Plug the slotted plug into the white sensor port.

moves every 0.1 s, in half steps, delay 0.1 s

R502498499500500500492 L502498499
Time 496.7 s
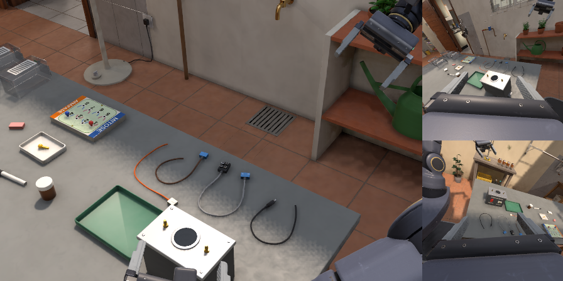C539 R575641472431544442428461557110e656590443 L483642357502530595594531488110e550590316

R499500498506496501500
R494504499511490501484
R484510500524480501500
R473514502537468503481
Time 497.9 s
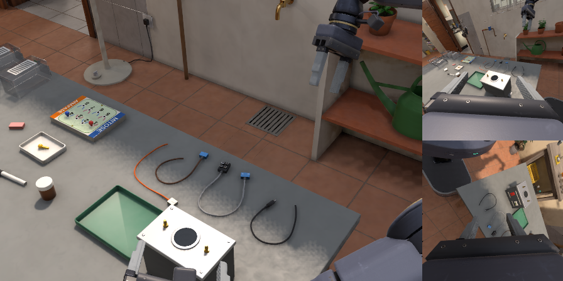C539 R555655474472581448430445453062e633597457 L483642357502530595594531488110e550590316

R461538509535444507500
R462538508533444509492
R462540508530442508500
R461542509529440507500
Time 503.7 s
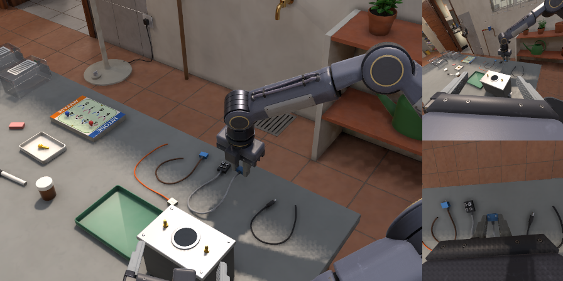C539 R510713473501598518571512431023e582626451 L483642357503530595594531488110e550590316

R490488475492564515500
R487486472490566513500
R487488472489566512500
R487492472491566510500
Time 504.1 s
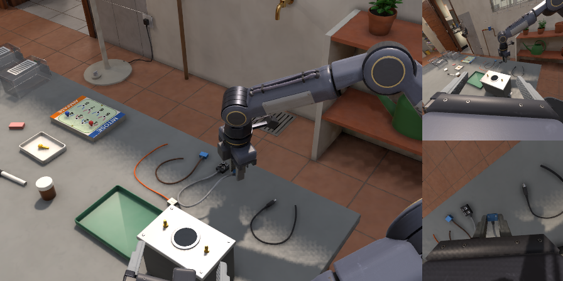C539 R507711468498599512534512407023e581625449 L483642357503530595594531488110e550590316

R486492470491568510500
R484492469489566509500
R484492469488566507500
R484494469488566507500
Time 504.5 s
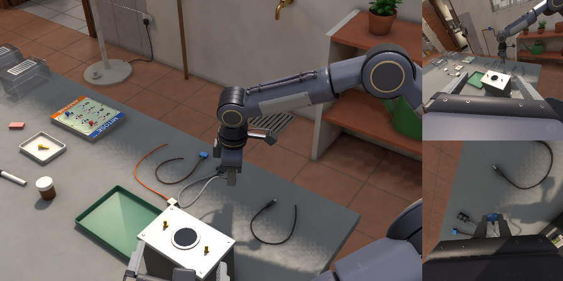C539 R504709462495600506484505401023e579624445 L483642357502530595594531488110e550590316

R484496469487566506500
R484496469487566506500
R484496469485566504500
R486498467486566502500
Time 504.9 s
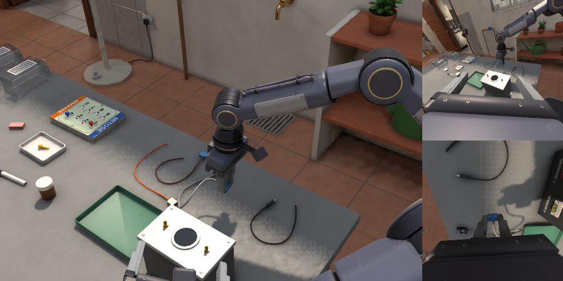C539 R499708454492600499434494425023e577625441 L483642357502530595594531488110e550590316

R486498467486566502500
R484498469486566502500
R484498472484564500500
R484500472483564498500
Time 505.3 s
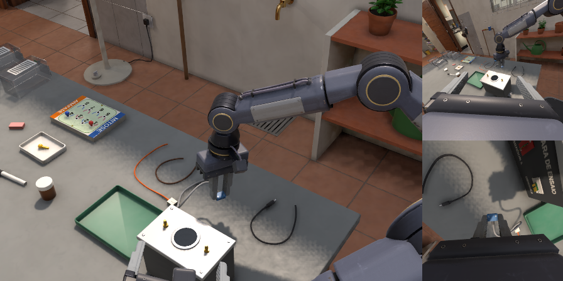C539 R495708447489599492406487468023e575626437 L483642357502530595594531488110e550590316

R487502472483566498500
R486500470483568496500
R487500472482564494500
R485502473482564494500
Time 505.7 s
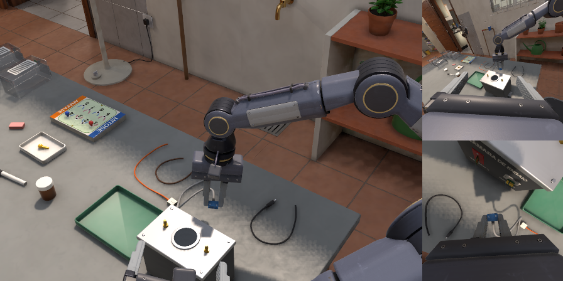C539 R491709441487598486402489518023e573627434 L483642357502530595594531488110e550590316

R487502475484562493500
R484502472485552494500
R484504472489538496500
R485504476493522498500
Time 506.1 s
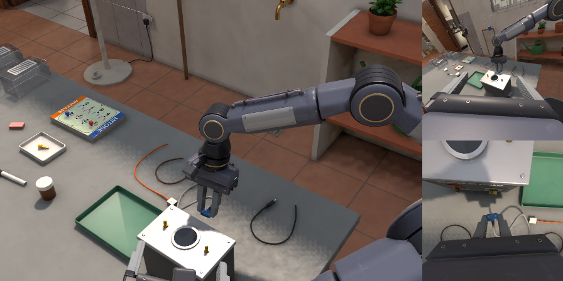C539 R488710435484597480418498557023e571630431 L483642357502530595594531488110e550590316

R490502482497508500500
hold
R500500497
hold
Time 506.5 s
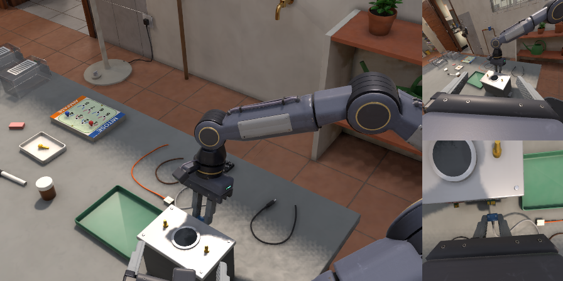C539 R486711432484596479422500562023e570631430 L483642357502530595594531488110e550590316

hold
R498498494500502500500
R494498487
R492498484500502500500
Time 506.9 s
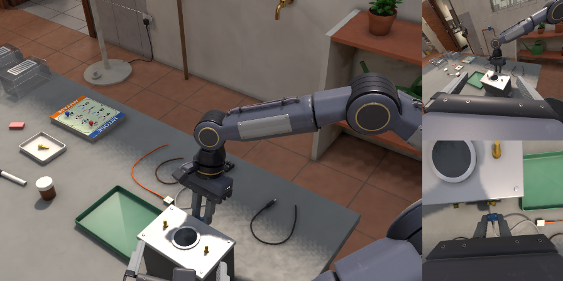C539 R485711431484596479422500563023e569632429 L483642357502530595594531488110e550590316

R490496485
R494498490
R498498494
R499498496
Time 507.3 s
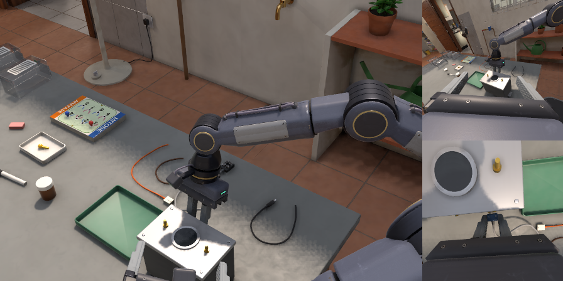C539 R483711428484596480423500564023e568634428 L483642357502530595594531488110e550590316

R499498496
R498498494
R498498494
R498498494
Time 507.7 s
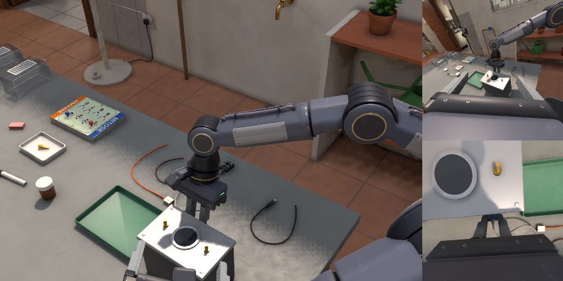C539 R482711428484597480423500563023e567635427 L483642357503530595594531488110e550590316

hold
hold
R495498491
R493498488
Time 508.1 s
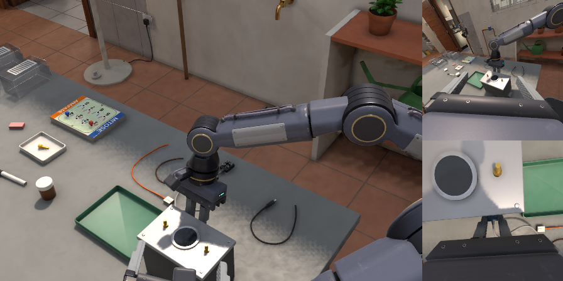C539 R482711427484597480423501563023e567636427 L483642357503530595594531488110e550590316

R490498485
R489498483
R486498480
R489498483
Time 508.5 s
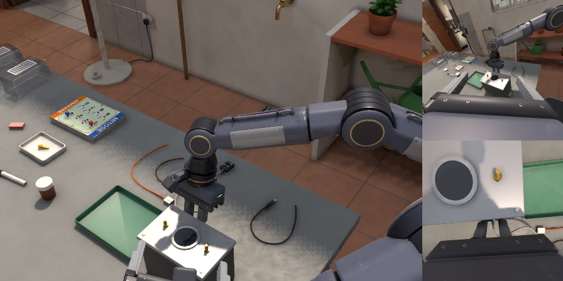C539 R481711426485597481423501563024e566638426 L483642357502530595594531488110e550590316

L503500500
R490496485
hold
L502498499
R491496486
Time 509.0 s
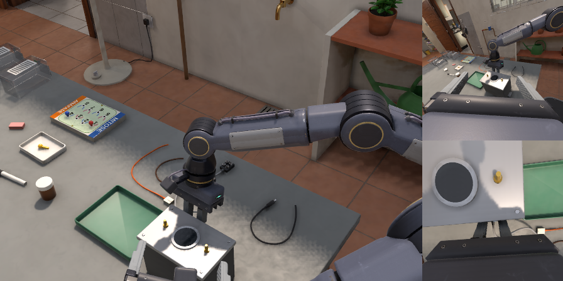C539 R481711426485597481423501563024e566638426 L483642357502530595594531488110e550590316

R495496491
R499496496
R502496499
R504498502
R504498502
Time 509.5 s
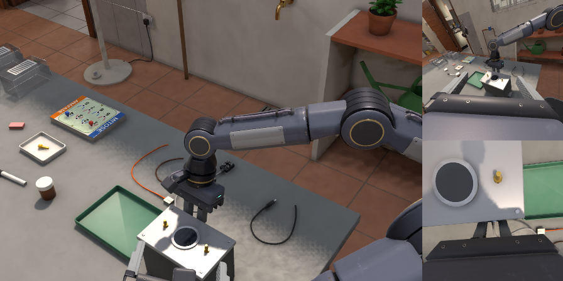C539 R481711426484597480423501563024e566637426 L483643357502530595594531488110e550590316

L504498499
hold
R505496503 L503498500
R504496502500500500519
hold
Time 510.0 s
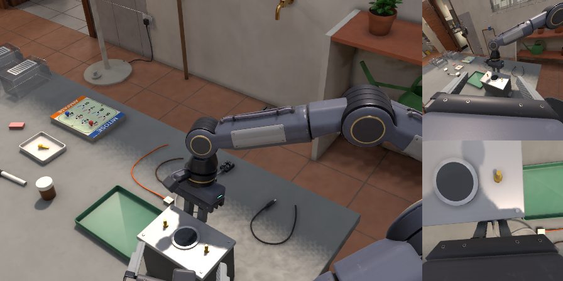C539 R481711426483596479423500563023e567636427 L483643357503530595594531488110e550590316

hold
hold
R503500500
R503500500
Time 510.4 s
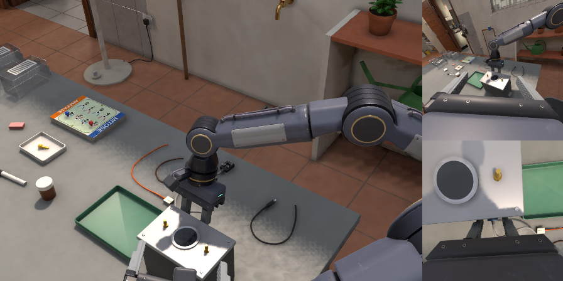C539 R481710426483596479423500563042e567636427 L483643357503530595594531488110e550590316

R504496499 L503498500
R507486502
R508476506
R517462517
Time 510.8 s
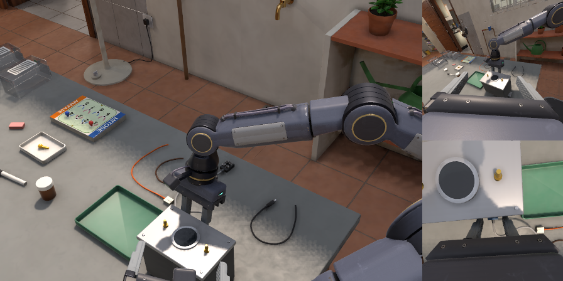C539 R482708427483596479423500563042e568634427 L483642357502530595594531488110e550590316

R527450529
R536440543
R541444549
R536456540
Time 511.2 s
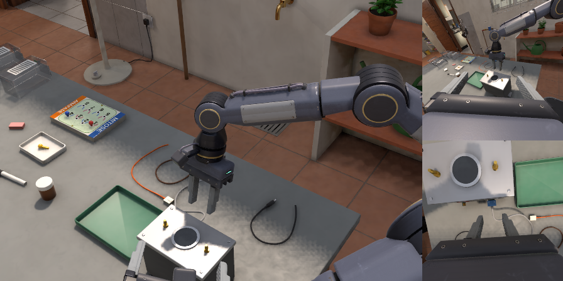C539 R487698434483596479423500563042e572627430 L483642357503530595594531488110e550590316

R525472524
R512486511
hold
hold
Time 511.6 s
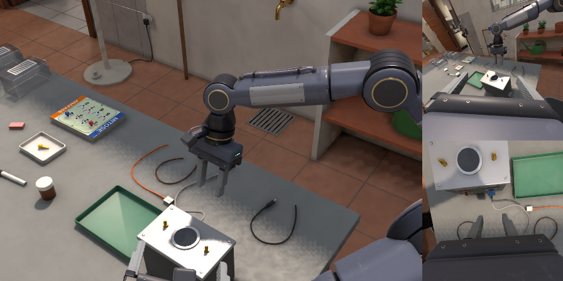C539 R491693439483596479423500563042e576621433 L483643357503530595594531488110e550590316

hold
hold
hold
hold
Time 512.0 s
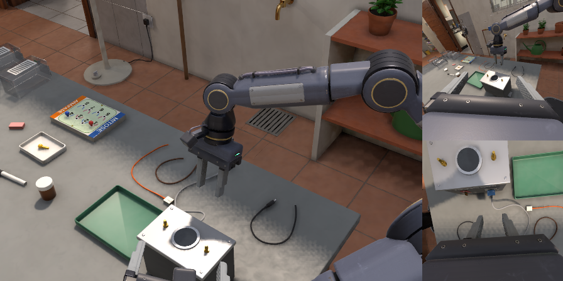C539 R491693439483596479423500563042e576622433 L483643357503530595594531488110e550590316

hold
hold
hold
hold
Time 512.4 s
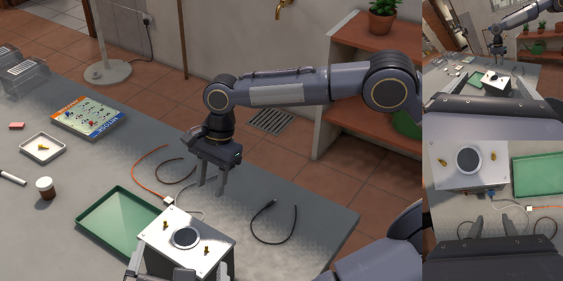C539 R491693439483596479423500563042e576622433 L483642357503530595594531488110e550590316

done
